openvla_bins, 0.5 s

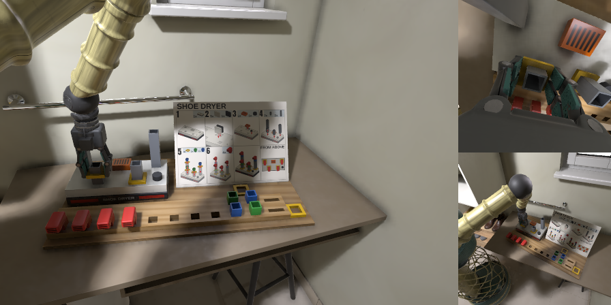R -413 51 870, -7 86 51, 98 -3 19, 53. Camera 633, 6 -86 -51

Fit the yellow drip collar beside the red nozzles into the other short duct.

127 147 139 127 128 128 156
